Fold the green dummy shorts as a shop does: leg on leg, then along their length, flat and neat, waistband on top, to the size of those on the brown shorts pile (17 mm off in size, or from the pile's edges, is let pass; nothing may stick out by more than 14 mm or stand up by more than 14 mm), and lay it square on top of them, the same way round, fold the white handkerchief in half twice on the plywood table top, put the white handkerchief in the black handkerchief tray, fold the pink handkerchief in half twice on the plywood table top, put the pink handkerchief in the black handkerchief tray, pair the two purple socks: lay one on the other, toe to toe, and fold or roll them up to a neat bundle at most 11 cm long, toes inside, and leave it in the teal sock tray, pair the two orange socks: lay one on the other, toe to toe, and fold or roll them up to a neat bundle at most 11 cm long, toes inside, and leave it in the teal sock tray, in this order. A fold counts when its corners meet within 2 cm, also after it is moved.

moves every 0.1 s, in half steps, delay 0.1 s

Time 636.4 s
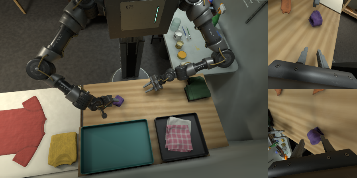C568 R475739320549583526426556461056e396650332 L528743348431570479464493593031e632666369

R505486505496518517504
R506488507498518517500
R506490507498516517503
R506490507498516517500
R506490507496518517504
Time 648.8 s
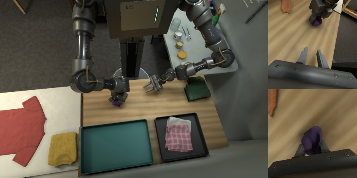C568 R479758326489597477410500544039e444653318 L528743348431570479464493593031e632666369

R500472500
R500468502
R500464502
R500464500
R500476500
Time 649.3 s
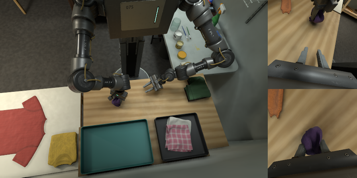C568 R479750326489597477410500544039e444649316 L528743348431570479464493593031e632666369

hold
R500498502
hold
hold
R500500500
hold
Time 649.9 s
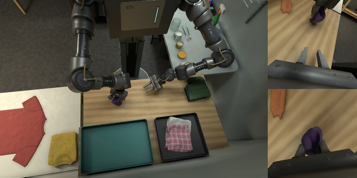C568 R479748326489597477410500544038e444646316 L528743348431570479464493593031e632666369

R500498500
R498484499500496500500
R493464498500492500497
R490442494500488498496
R487426491499486496507
R485416489499486496500
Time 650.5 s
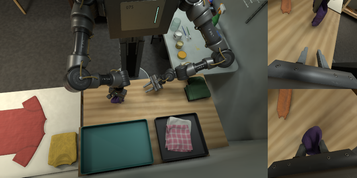C568 R478740326491597476408501538035e442641315 L528743348431570479464493593031e632666369

R487414489499484496500
R489416488500484498500e478408493
R486416487498484499500e481402499
R488414487498486499500e474408505
R488414487498484500500e463420509
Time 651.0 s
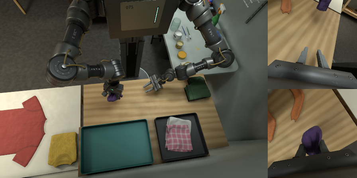C568 R474718323497596474403504525036e434621313 L528743348431570479464493593031e632666369

R488414485498484500500e462424514
R485416483498484500500e457426519
R487416481498484500500e450428523
R489416480498484500500e449432528
R490418478498484500500e448436530
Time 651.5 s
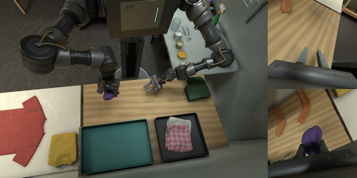C568 R471697318501596472401504512036e424601317 L528743348431570479464493593031e632666369

R490420476498486500500e448442532
R491418473498486500500e455444534
R492416469497486503500e464442536
R492414463495488503500e476428543
R493414456495488503500e478432545
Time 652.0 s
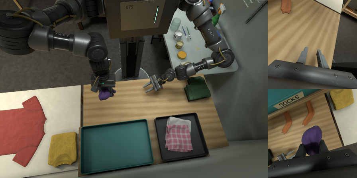C568 R469676312504595470400503499036e412586326 L528743348431570479464493593031e632666369

R493418450495486503500e481448538
R493432448495486503500
R493448442497490503500
R494464436497492503500
R496476429
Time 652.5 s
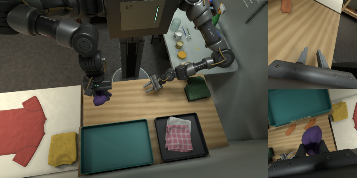C568 R467659299504594467401500488036e408575334 L528743348431570479464493593031e632666369

R498482420
R500486413
R501488409e529506484
R501496409e532508481
R501502409496500499500
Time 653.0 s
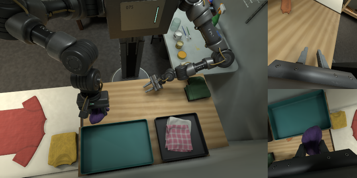C568 R466655277504594467401500487036e411577332 L528743348431570479464493593031e632666369

R504512410492500500500
R503524415489500499500
R503534423489500499500
R501542432489500499500
R502544452489500499500
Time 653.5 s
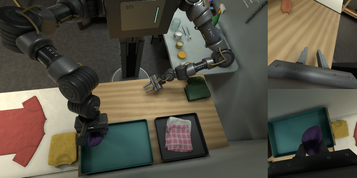C568 R467660256505592461401500486036e419583325 L528743348431570479464493593031e632666369

R501540473491502498500
R499526490
hold
hold
hold
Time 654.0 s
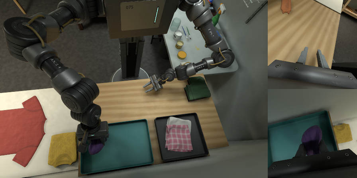C568 R467666251505590457401500487036e420589322 L528743348431570479464493593031e632666369

hold
R502494493489500499500
R501486489479500497500
R501484489474498496500
R500484492474500496500
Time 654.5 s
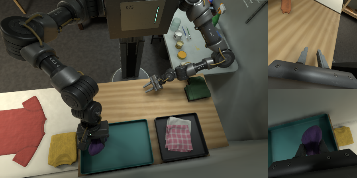C568 R467665249506586449401500487036e418589323 L528743348431570479464493593031e632666369

R501488489472500497500
R503490489472500497500
R501494489474500496500
R501494489476500496500
R499494490476500496500
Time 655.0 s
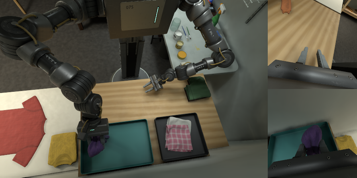C568 R467662247508572431401499487036e412590324 L528743348431570479464493593031e632666369

R502496491474500496500
R500498494474500496500
R501500496476500496500
R500504498485500498500
R499510502
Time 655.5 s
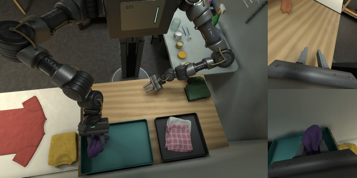C568 R467662245510556418401500487036e407595325 L528743348431570479464493593031e632666369

R499518504
R500522506
R500522508
R500518508504498499500
R501518510506498500500
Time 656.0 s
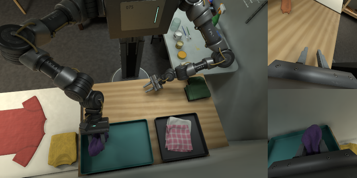C568 R467666246510555417401500487036e406598324 L528743348431570479464493593031e632666369

R499516511504500501500
R500510508
L500500500
hold
hold
R498502507511500501500e510484499
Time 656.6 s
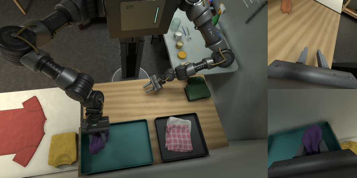C568 R467669248510557419401500487036e406599324 L528743348431570479464493593031e632666369

R498504515521500503500
R497504521528500505500
R497508521528500505500
R497510521530500505500
R497514521530500503500
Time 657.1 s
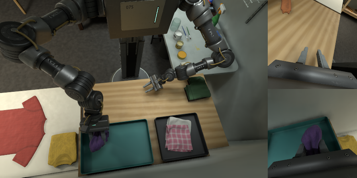C568 R467670251509570429401499487036e409595324 L528743348431570479464493593031e632666369

R497516521530500503500
R497518519530500505500
R498518517528500505500
R498518515528500505500
R497520513528500505500
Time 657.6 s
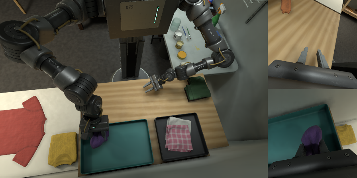C568 R466674256507586449401500487036e413593323 L528743348431570479464493593031e632666369

R500518508526500504500
R500516506521500503500
R499514504517500504500
R499512502515500502500
R500510502513500503500
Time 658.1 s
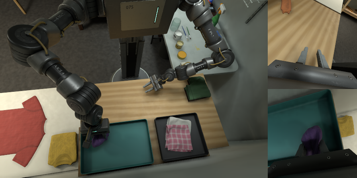C568 R466679258504595468401500487036e420594320 L528743348431570479464493593031e632666369

R500506500509500502500
hold
R500500500
hold
hold
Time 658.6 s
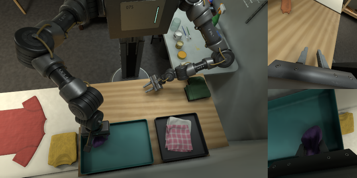C568 R466680258503597475401499486036e424595319 L528743348431570479464493593031e632666369

hold
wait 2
R500500500500500500511
hold
R500502502
hold
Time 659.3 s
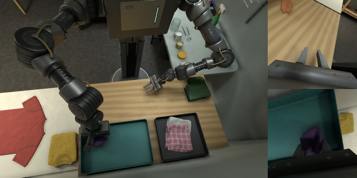C568 R466680258503597474401499486047e424595319 L528743348431570479464493593031e632666369

R500502500500500500512
hold
R500502500500500500511
hold
R500500500500500500512
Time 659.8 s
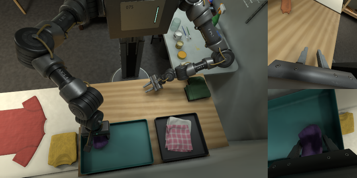C568 R466681258503597474401499486070e424595319 L528743348431570479464493593031e632666369

hold
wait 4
R500498502
R499484504
R498470509500500500503
R499462511
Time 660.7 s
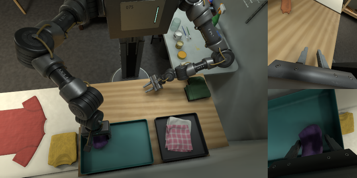C568 R466680259503597474401499486082e423595319 L528743348431570479464493593031e632666369

R497458511
R498450515498500499500e491464515
R499438519496500499500
R497434521494500500500
R495436522494500500500
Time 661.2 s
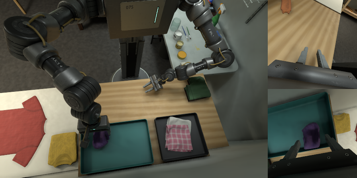C568 R465668262503596473401500486085e421587323 L528743348431570479464493593031e632666369

R497460513496500499500
R499484504
hold
hold
hold
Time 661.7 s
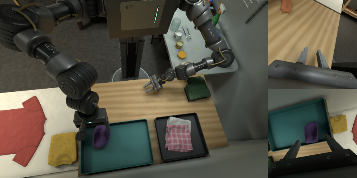C568 R465659265504595470401500486085e418582326 L528743348431570479464493593031e632666369

R502500477500500500486
R505502453500500500473
R505506439
R507510440500500500461
R506510445
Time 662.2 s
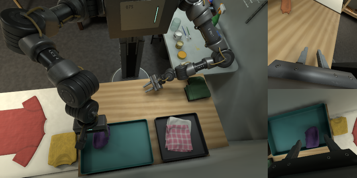C568 R465660257504595470401500486070e423584324 L528743348431570479464493593031e632666369

R504512451498500500479
R505516453
R505524455498500500488
R504536460
R504544468
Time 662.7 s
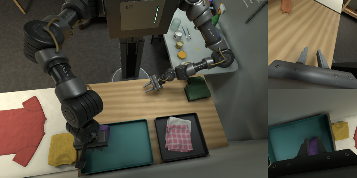C568 R467664244504595470401499486022e434590319 L528743348431570479464493593031e632666369

R501554481
R500558492
R498556499
R500546500
R501528504
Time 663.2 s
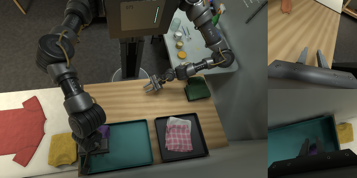C568 R467677240504595470401499486022e438599316 L528743348431570479464493593031e632666369

R500512508
R500500515
R497498521
R496498526
R496500526
